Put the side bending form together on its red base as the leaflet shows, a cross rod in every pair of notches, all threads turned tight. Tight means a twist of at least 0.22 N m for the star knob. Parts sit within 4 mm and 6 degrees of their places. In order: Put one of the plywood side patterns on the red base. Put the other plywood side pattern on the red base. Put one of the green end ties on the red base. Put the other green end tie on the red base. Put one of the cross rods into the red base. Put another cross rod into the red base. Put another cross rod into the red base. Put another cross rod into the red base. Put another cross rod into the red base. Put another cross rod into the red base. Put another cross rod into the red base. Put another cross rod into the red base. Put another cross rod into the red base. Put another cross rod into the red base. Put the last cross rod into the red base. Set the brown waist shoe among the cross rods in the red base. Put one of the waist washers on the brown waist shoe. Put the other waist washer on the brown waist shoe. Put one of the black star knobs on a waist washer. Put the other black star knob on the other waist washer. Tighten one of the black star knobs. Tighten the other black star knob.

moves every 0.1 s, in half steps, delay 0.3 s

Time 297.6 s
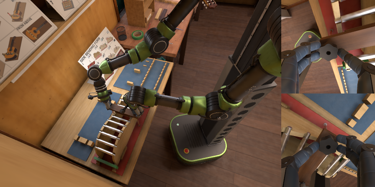C556 R431707372497600506454494589031t500474645i512523646m488523647e503627413 L472707356506600497416507554031t500526645i512478646m488478646e569658333

R503496500500620500500t500520492i500485495m500483494 L504496502500618500500
R503496500500638500500t500520492i500484495m500483494 L506496503501638501500t500485495
R503496500499644501500t500519493i500485495 L506498503501646501500t500482494i500513496m500512496
R503496500499646501500i500486496m500484495 L504498502503648500500t500481493m500513495
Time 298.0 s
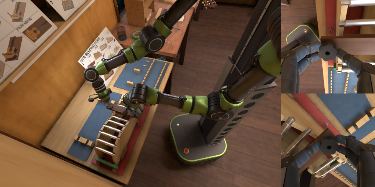C556 R431707372498600505462494592027t500477644i512521646m488522646e507632415 L472707356505600497421506561028t500524644i512479646m488479646e568658332

R504496502499646501500t500518494m500485495 L504496502503648500500
R504496502498642504500t500514495i500489497m500488496 L504496502503642500500t500485496i500511497m500510497
R503494500498610504500t500506499i500496499m500496499 L504496502504610499500t500495499i500504499m500504499
R504496499498570504500t500500499i500501500m500501500 L504496502503570497500t500501500i500499500m500499500
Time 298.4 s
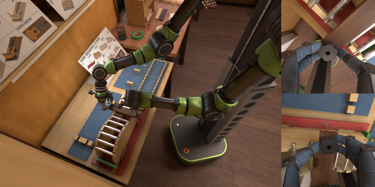C556 R431707372503600506538493592027t500477644i512521646m488521646e517642417 L472707356501600493487507599027t500524644i512480646m488480646e559655332

R504496499500532503500t500499500i500502500m500503500 L504496502501532499500t500502500i500498500m500498500
R504496499501504501500t500498500i500503500m500503500 L503498503500502500500t500504500i500498500m500498500
R504496499501458501500t500498500i500503500m500503500 L501498501500456500500i500498500m500498500
R504498499500412500500 L501498501500412500500t500502500
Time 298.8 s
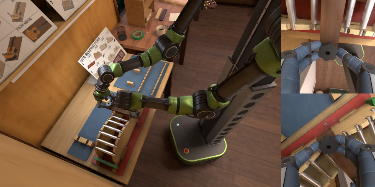C556 R431707372505600503580494560029t500476645i512522646m488522646e522644416 L472707356497600495540505592029t500524645i512478646m488479646e553653333

R503498500500376500500 L500500500500376500500t500499500
R501498499499360501500 L501498501500360500500t500499500i500497500m500498500
R501496499497354500500 L501498501501354501500t500500501m500497500
R501496499497350500500t500502500i500497500m500497500 L501498501501352501500t500498501i500504500m500503501
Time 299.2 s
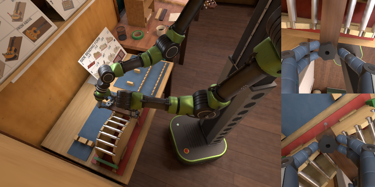C556 R431707372504600505565494576035t500473645i512525646m488525646e520643417 L472707356499600494518506598036t500528645i512475647m488476646e557655332

R501496499497350500500t500503501i500496500m500495500 L500498500500350503500t500496500m500504500
R503496497496354498500t500503501i500496500 L499498501501356504500t500498500
R504494499496394498500t500501500i500497500 L499496501501396504500t500497499i500501499m500501499
R504494499497448497500t500508497i500494498m500495498 L500498503501448504500t500491497i500504498m500505498
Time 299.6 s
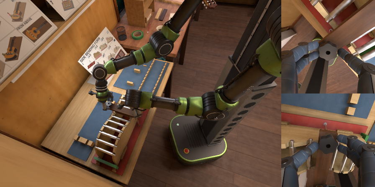C556 R431707372499600507492493599034t500473645i512524646m488525646e509634415 L472707356504600495443507582035t500527646i512475647m488475647e566657332

R504496499499520499500t500518493i500487495m500487495 L501498501501520501500t500484494i500510496m500510496
R501496499500578500500t500522491i500483493m500483493 L504498502500578500500t500480492i500515495m500515495
R503496500500618500500t500519493i500484495 L504496502500618500500t500480492i500516495m500515495
R503494500499636501500t500514495i500488496m500487496 L506496503501636501500t500479492i500517495m500516495
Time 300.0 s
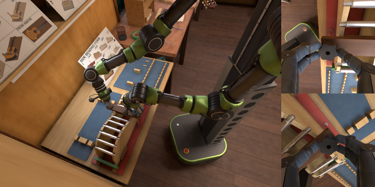C556 R431707372497600504443495582029t500476645i512522646m488522646e502626413 L472707356505600498410506542030t500524645i512478646m488478646e570658333

R503494500499644501500t500512496i500489497m500489497 L506496503501646501500i500516495
R503494500499646501500t500515495i500488496m500487496 L504496502503648500500
R503494500500646503500t500518494i500486496m500486495 L506496500503650500500t500480493i500515495m500514496
R503494500500642503500t500515495i500488496m500488496 L506496500504644499500t500484495i500512496m500511497
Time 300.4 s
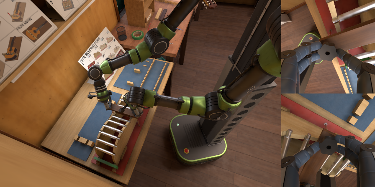C556 R431707372501600506499494600027t500477644i512521646m488521646e513638416 L472707356503600494449507585027t500523644i512479646m488480645e564657332

R501494499498610504500t500506499i500496499m500496499 L504496502504612499500t500494499i500505499m500505499
R501494499498570504500t500499500i500501500m500501500 L504496502503572497500t500501500i500499500m500499500
R501494499500534503500t500498500i500502500m500503500 L504496502501536499500t500502500i500498500m500498500
Rt500497500i500503500m500503500 Lt500503500i500497500m500497500
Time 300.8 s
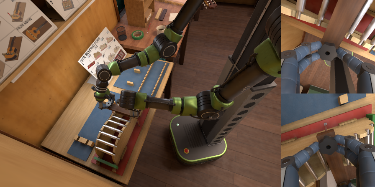C556 R431707372505600504570493572027t500476644i512520646m488520646e521644416 L472707356498600494524506597027t500523644i512479646m488479646e554654333

hold
Lt500501500
Rt500501500 Lm500500499
hold
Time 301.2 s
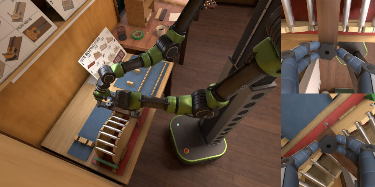C556 R431706372505600502583495555033t500474645i512524646m488524646e522644416 L472707356497600495545505589034t500526645i512475646m488476646e552653333

R503500500500496500500 L501498501500496500500
R504500502500462500500 L501498501500460500500
R504500502500418500500 L500498500500418500500
R504498502500380500500i500502500m500502500 L500500500500380500500
R504498499499360501500 L503500500500360500500i500498500m500499501
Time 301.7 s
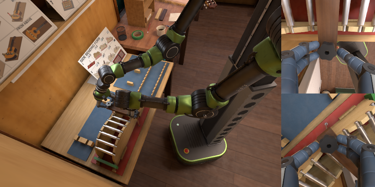C556 R431707372505600503583495556033t500474644i512524646m488524646e522644416 L472707356498600495544505589035t500527645i512475646m488475645e552653333

R503496497497352500500 L501498501501352501500t500501500m500498501
R503496497497348500500t500498500i500498500m500498500 L501498501501348501500t500499501i500502500m500500501
R501496499497346500500t500498500i500496500m500496500 L501498501500348503500t500497501i500505500m500504501
R501496499496350498500t500498501 L500498500500352503500t500501500
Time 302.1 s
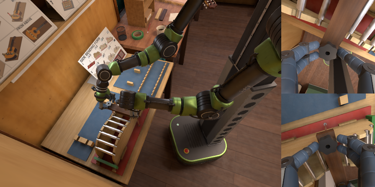C556 R431707372502600506536493593035t500473645i512526646m488526646e516640416 L472707356502600494484506598035t500527645i512474646m488475646e561656332

R503494497496388498500i500496501m500496501 L499498501501388504500t500501500i500504500m500505500
R506494497496440498500t500506499i500497499m500497499 L499496501501440504500t500495499m500502499
R506496497499512499500t500517495i500490497m500490497 L501498501501512504500t500486496i500507497m500507497
R504496499500572500500t500526490i500482493m500482493 L504498504500574503500t500478492i500514495m500514495
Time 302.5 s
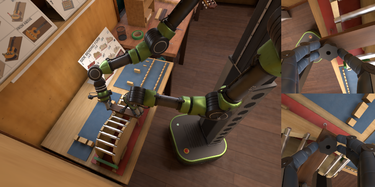C556 R431707372497600506456493590034t500471645i512523646m488523646e502627413 L472707356506600496417507556033t500527646i512478646m488477647e569658333

R503496500500616500500t500522491m500481493 L504498504500616500500t500479492i500515494m500515494
R503496500499636501500t500517494i500484495m500483494 L506496503500636500500i500515495m500515495
R503496500499644501500i500485495 L506496503503644500500
R503496500499646501500 L506496503503648500500t500481493
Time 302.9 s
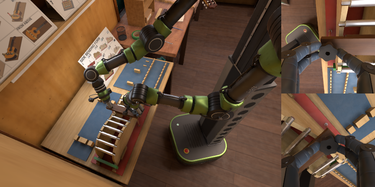C556 R431707372498600506461494592026t500478644i512521646m488522646e506632414 L472707356505600496420506560028t500523644i512479646m488479646e568658332

R503496500499646501500m500484495 L506496503503648500500i500514496m500514496
R503496500500644503500t500514495i500488496m500487496 L506496500503646500500t500484495i500512497m500512497
R501496499498614504500t500506499i500495499m500495499 L504496502503614497500t500493499i500505499m500505499
R501496499498574504500t500499500i500501500m500501500 L504496502503574497500t500501500i500500499m500500499
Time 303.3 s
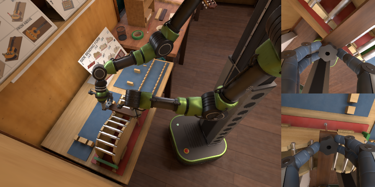C556 R431707372503600506536493593026t500477644i512520646m488521646e517641417 L472707356501600493484507599027t500523644i512479646m488479646e559655332

Rt500498500i500502500m500502500 L504496502501534499500t500502500i500498500m500498500
R503496497500506503500t500497500i500503500m500503500 L504498502501506499500t500503499i500498499m500498499
R504496499501462501500 L501498501500462500500t500503500i500498500m500498500
R504498499501416501500i500502500 L500498500500416500500t500502500
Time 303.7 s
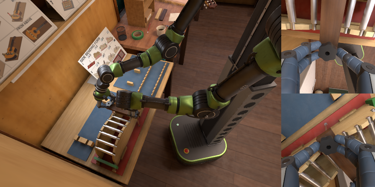C556 R431707372505600503581494558029t500476644i512522646m488522647e522644416 L472707356498600495542505591030t500524645i512477646m488477646e552653333

R503498500500380500500t500501500 L500498500500380500500
R503498500500360500500t500501500i500502500m500502500 L501498501500360500500i500498500m500498500
R503498500497354500500 L501498501501354501500t500501500
R501496499497350500500t500497501i500498500m500497500 L501498501501352501500t500500501i500502500m500502500
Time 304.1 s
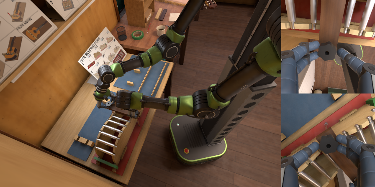C556 R431707372504600505566494575034t500473644i512524646m488525647e520643417 L472707356499600494520506598035t500527644i512475646m488475646e556654332

R501496499497350500500t500500501i500498500m500497500 L500498500500350503500t500497501i500504500m500504500
R501494499497352500500t500509498i500491498m500491498 L499496501500354503500
R504494499496390498500t500521493i500484495m500484495 L499496501501390504500t500501500i500504500m500504500
R506494497496440498500t500500501i500500501m500499500 L500496503501442504500t500495499
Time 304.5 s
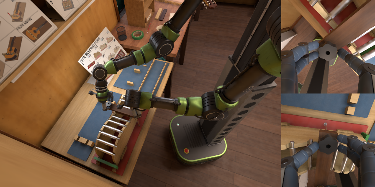C556 R431707372500600507494493600035t500473645i512525646m488525647e509635415 L472707356504600495445507583036t500528645i512475646m488474646e566657332

R504494499499512499500t500508498i500495499m500492498 L501498501501512504500t500486495i500508497m500508497
R503496500500574500500t500517494i500487496m500485495 L504498504500574503500t500478492i500514495m500515495
R503498500500616500500t500521492i500484494m500482494 L506498503500616500500t500479492i500516494m500516494
R503496500499636501500t500519493m500482494 L506498503500636500500t500479492i500516495m500516495
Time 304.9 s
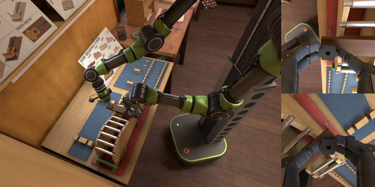C556 R431707372497600504442495581029t500475645i512522646m488522646e502626413 L472707356505600498409506542031t500526645i512478646m488477646e570658333

R503496500499644501500t500517494i500486496m500484495 L506498503503644500500
R503496500499646501500i500487496 L506498503503648500500t500480492i500515495
R503496500499646501500t500516494i500488496m500486495 L506496503503648500500t500481493m500514495
R503496500497644503500t500513496i500490497m500488496 L504496502503646500500t500484494i500512496m500512496
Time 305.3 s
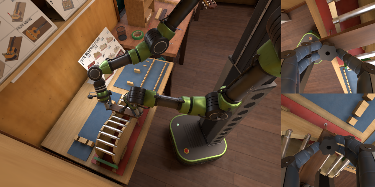C556 R431707372500600506497494600026t500477644i512520646m488521646e512638416 L472707356503600494447507585027t500523644i512479646m488479646e564657332

R501496499498614504500t500506499i500496499m500495499 L504496502503614497500t500493499i500505499m500505499
R503496497498574504500t500499500i500501500m500501500 L504496502503574497500t500501500i500499500m500499500
R503496497500534503500t500498500i500502500m500502500 L504496502501534499500t500502500i500499500m500499500
R503496497501506501500t500497500i500503500m500503500 L504498502500506500500t500503500i500498500m500498500
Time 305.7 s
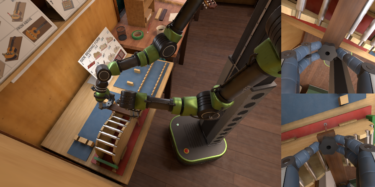C556 R431707372505600504569493572027t500476644i512520646m488521646e521644416 L472707356498600494523506597027t500523644i512479646m488479646e554654333

R504498499500462500500t500497500i500503500m500503500 L501498501500462500500t500503500i500499500
R504498499500416500500 L500498500500416500500t500502500m500499499
R504498502500378500500t500500499 L500500500500378500500i500500499
R503498500499360501500t500501500i500503500m500503500 L500500500500360500500i500498500m500498500
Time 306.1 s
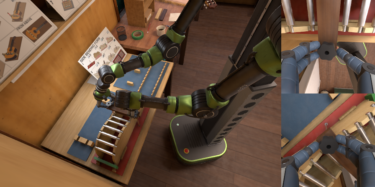C556 R431707372504600503582495557033t500474645i512524647m488524647e522644416 L472707356498600495543505590033t500526645i512476646m488476646e553653333

R501498499499354501500t500500501 L501498501501354501500t500501501i500497500
R501496499497350500500t500500501i500498500m500497500 L501496501501352501500t500499501i500501501m500500501
R501496499497350500500t500503501i500495500m500494500 L500496500500350503500t500497501i500504501m500504501
R503496497496352498500t500505500i500495500 L499498501501354504500t500496500i500504500
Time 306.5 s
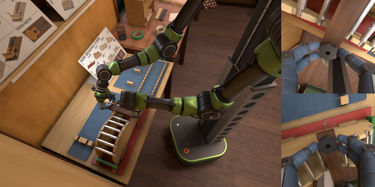C556 R431707372502600506534493594036t500473644i512526647m488526647e515640416 L472707356502600494482506598036t500527645i512475646m488475646e561656332

R506496497496390498500t500505500i500496500m500496500 L499498501501390504500t500501500i500504500m500505500
R507494499497440497500t500504499i500498499m500497499 L500498503501442504500t500495499i500503499m500502499
R506494500499512499500t500510497i500493498m500491497 L501498501500512503500t500488496i500508497m500506497
R503496500500574500500t500515494i500488496m500486495 L504498504500574503500t500481493i500513495m500512495
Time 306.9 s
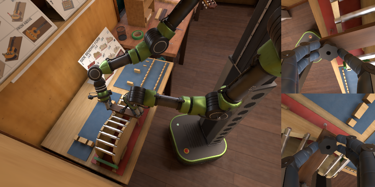C556 R431707372497600506455494589031t500474646i512523647m488523647e502627413 L472707356506600497417507555032t500526646i512477647m488477647e569658333

R503496500500616500500t500513495i500489497m500487496 L506498503500616500500
R503496500500636500500t500514496i500489497m500486496 L506496503501636501500t500488496i500509497m500509497
R504494502499644501500t500514496 L506496503503644500500t500485495i500511497m500511497
R504494499499646501500 L506496503503648500500t500482493i500514495m500513496
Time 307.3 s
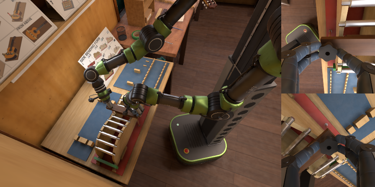C556 R431707372498600505461494592028t500477645i512521646m488522647e506632414 L472707356505600496420506560028t500524645i512479646m488478646e568658332

R504496499497646503500 L506496503503648500500t500480493i500515495m500514496
R504496499497644503500t500512496i500492498m500489497 L504496502503644500500t500483494i500513496m500512496
R503494497498614504500t500505499i500497499m500496499 L504494502503614497500t500493499i500505499m500505499
R503494497498574504500t500499500i500501500m500501500 L504494502503574497500t500501500i500499500m500499500
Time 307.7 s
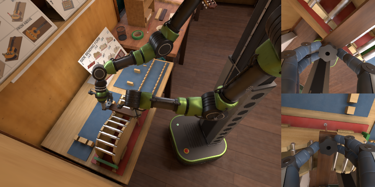C556 R431707372503600506536493593028t500476645i512520646m488522647e517641417 L472707356501600494485507599028t500523644i512479646m488479646e559655332

R503494497500538503500t500498500i500502500m500502500 L504494502501538499500t500503500i500498500m500498500
R503496497t500497500i500503500m500503500 Lt500504500i500498500m500498500
Rt500496500i500504500m500504500
Lt500501500i500500499
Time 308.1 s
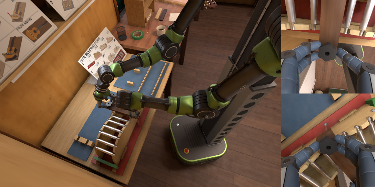C556 R431707372505600503581495558030t500475645i512522646m488523647e522644416 L472707356498600495542505591031t500524645i512477646m488477646e552653333

Rt500499500
Ri500502500m500502500 Li500500499
Ri500502500
Rm500501499
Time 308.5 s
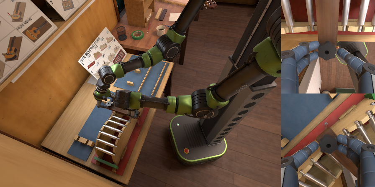C556 R431707372505600503584495554038t500471645i512526647m488526647e522644416 L472707356497600496546505589035t500527645i512475646m488475646e552653333

R503498500500484500500 L503500500500484500500
R504498502500444500500 L503500500500444500500
R504498502500402500500 L500500500500400500500
R503498500500370500500 L500498500500370500500i500499500m500499499
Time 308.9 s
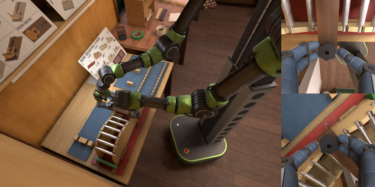C556 R431707372505600503583495556039t500471645i512527647m488528647e522644416 L472707356498600495544505589035t500527645i512475646m488475646e552653333

R503496497499356501500 L501498501500356500500t500501501i500498501m500498500
R500494497497350500500 L503498500501350501500
R503494497497348500500t500505500i500495500m500496500 L501498501500348503500t500497501i500503501m500503501
R501494499496346498500 L501498501500348503500t500496500
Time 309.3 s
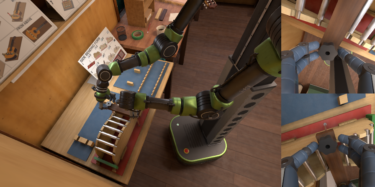C556 R431707372503600507537493592039t500471645i512528647m488528646e517641417 L472707356502600494486506599036t500527645i512474646m488475646e560656332

R504494499496362498500t500505500i500495500m500496500 L500498503501364504500t500499500i500505500
R506494497496406498500t500499500i500496500m500496500 L499498501501408504500t500498500i500501500m500501500
R507496499496466498500t500501500i500499500m500500501 L501498501501468504500t500492498i500504499m500504499
R506496500499538499500t500507498i500496499m500496499 L503498503500538503500t500484495i500510497m500510497
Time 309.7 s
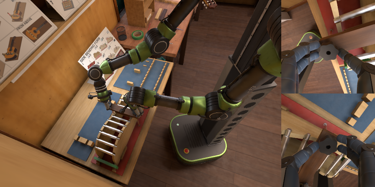C556 R431707372497600506458493591032t500474646i512523647m488525646e504629414 L472707356506600496418507557033t500526646i512477647m488477647e568658333

R503498500500592500500t500515495i500490497m500490497 L506498503500592500500t500479492i500515495m500515495
R503498500500626500500t500520492i500485495m500485495 L504498502500626500500t500481493i500514495m500513495
R503496500500640500500t500517494i500487496m500487496 L504498502501640501500t500481493i500514495m500513496
R503496500499644501500t500517494i500487496 L504498502503646500500t500482494i500514496
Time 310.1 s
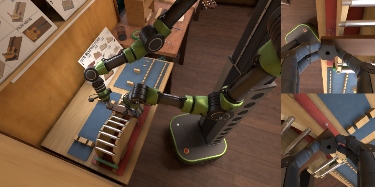C556 R431707372498600505459495591028t500477645i512521646m488523646e505630414 L472707356505600496419506558028t500524645i512478646m488479646e569658332

R503496500499646501500 L504496502503648500500i500513496m500511497
R503496500499648501500t500516495i500488496m500489497 L504496502503650500500t500483494
R503496500497636503500t500511497i500492498m500493498 L504496502503638500500t500489497i500509498m500508498
R503496500498598504500t500503499i500498499m500498499 L504496502504600499500t500497499i500502499m500502499
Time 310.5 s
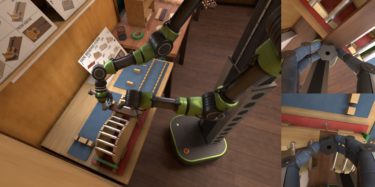C556 R431707372503600506534493594026t500477644i512521646m488522646e516640416 L472707356501600493482507598028t500524645i512478646m488479646e561656332

R503496497498558504500t500499500i500501500m500501500 L504496502503560497500t500501500i500499500m500499500
R503496497500524503500t500498500i500503500m500503500 L504496502501524499500t500503500i500498500m500498500
R503496497501492501500t500497500i500504500m500504500 L503498500501492499500t500504500i500498500m500498500
R504498499501444501500 L501498501500444500500i500498500m500498500
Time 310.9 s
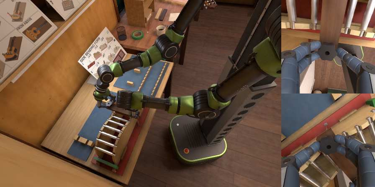C556 R431707372505600503581495559029t500476645i512521646m488523646e522644416 L472707356497600495541506591030t500524645i512477646m488477646e553653333

R503498500500400500500t500498500 L500500500500400500500t500501500
R503498500500370500500i500503500 L501500501500370500500i500498500m500498500
R503498500499356501500 L501498501500358500500t500501500m500498500
R501496499497352500500t500499500m500501500 L501498501501354501500m500498500
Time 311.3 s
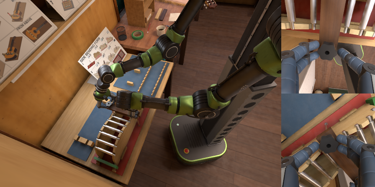C556 R431707372504600505568494573035t500473645i512525646m488526646e521643416 L472707356499600494522506597036t500528645i512474647m488475647e555654333

R501496499497350500500t500504500i500495500m500496500 L500498500501352501500t500496501i500505500m500505500
R501496499497350500500i500495500 L500498500500350503500m500505500
R503494497496364498500 L499496501501366504500
R506494497496408498500t500499500i500496500m500496500 L499496501501410504500t500498499i500501500m500501500
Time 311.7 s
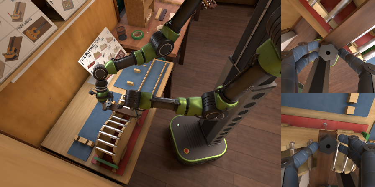C556 R431707372500600507496493600037t500473645i512527646m488527646e511636416 L472707356504600495446507584037t500528645i512473647m488474647e565657332

R506494500497468497500t500504499i500497499m500498499 L501498501501468504500t500493498i500504499m500503499
R506496500499538499500t500513496i500491497m500491497 L503498503500538503500t500488495i500507497m500507497
R503498500500592500500t500519493i500487495m500487495 L506498503500592500500t500486495i500510496m500511496
R503496500500626500500t500514495i500490497m500489497 L506498503500626500500t500485494i500511496m500511496
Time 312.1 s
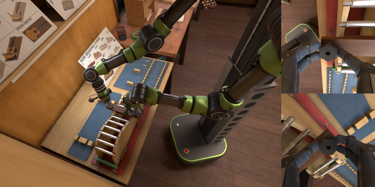C556 R431707372497600504443495582031t500475645i512522647m488523646e501625412 L472707356505600498410506542031t500525646i512477647m488477647e570658333

R503496500500640500500t500514495i500489497m500489497 L506496503501640501500t500484494i500512496m500511496
R503496500499646501500t500515494i500488496m500487496 L506496503503646500500t500482493i500513496m500512496
R503496500499646501500t500517494i500487496m500486496 L506496503503648500500t500481493m500513496
R504496502500646503500 L506496503503650500500i500514496
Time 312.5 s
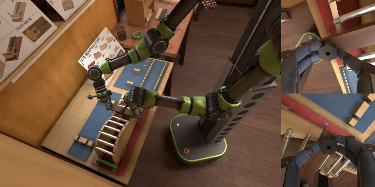C556 R431707372500600506495494600027t500477644i512521646m488522646e510636416 L472708356503600494445506583028t500524644i512479646m488480645e566657332

R503496500498634504500t500511496i500491497m500491497 L507496502503638500500t500488496i500509497m500509497
R504496499498598504500t500503499i500498499m500498499 L504496502503600497500t500497499i500502499m500502499
R503496497498558504500t500499500i500501500m500502500 L504496502503558497500t500501500i500499500m500499500
R503496497500524503500t500498500i500503500m500503500 L504496502501522499500t500503500i500498500m500498500
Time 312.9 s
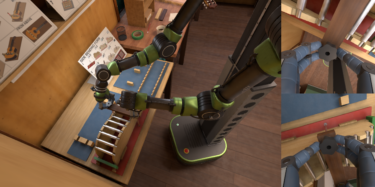C556 R431707372505600505567493574026t500477644i512520646m488521646e520643416 L472708356498600494521506597027t500523644i512479646m488479646e556654333

R503496497501490501500t500497500i500503500m500503500 L504496502500490500500t500504500i500498500m500498500
R504496499501444501500 L501498501500442500500t500503500
R503498500500400500500i500501500 L500498500500400500500t500501500
R503498500500370500500t500501500m500501500 L500500500500370500500
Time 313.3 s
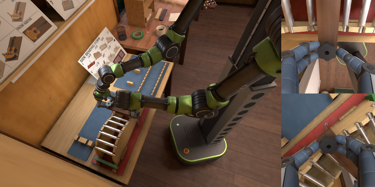C556 R431707372505600503582495557032t500475644i512523646m488524646e522644416 L472707356497600495543505590033t500526644i512475646m488476646e553653333

R503498500497356500500t500500501i500503500m500501500 L500498500500356500500i500499500m500498500
R501496499497352500500t500500501 L501498501501352501500t500501501i500498500
R501496499497350500500t500498501i500496501m500496501 L501498501501350501500t500497501i500504501m500503501
R501496499497350500500i500496501 L501498501501350504500t500502501i500504501
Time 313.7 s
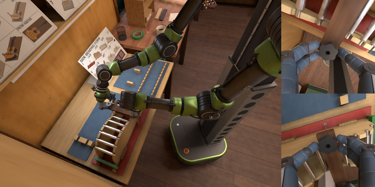C556 R431707372502600506535493593034t500473644i512525646m488526646e517641417 L472707356502600494484506599035t500527644i512475646m488475646e560656332

R503494497496364498500 L499496501501366504500
R506494497496410498500t500503500i500499500m500499500 L499496501501410504500t500498500i500500499m500500499
R506494497496468498500t500511498i500494498m500494498 L500496503501470504500t500489497i500506498m500505498
R506496500499538499500t500519494i500487496m500487496 L503498503501538501500t500480494i500512496m500512496
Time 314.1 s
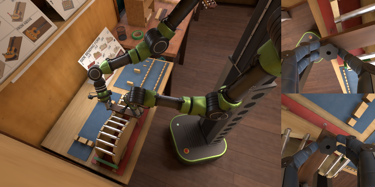C556 R431707372498600506466493594034t500472645i512523647m488523647e508633415 L472707356506600496423507564034t500528646i512477647m488477647e567658332

R503498500500592500500t500522492i500484494m500483494 L506498503500592500500t500476490i500518494m500517494
R503496500500626500500t500513495i500489496m500488496 L504498502500626500500t500479492
R503496500500640500500t500508498i500493498m500492498 L504498502501640501500m500514495
R503496500499644501500t500509497m500491497 L504498502501646501500t500481493i500515495m500513496
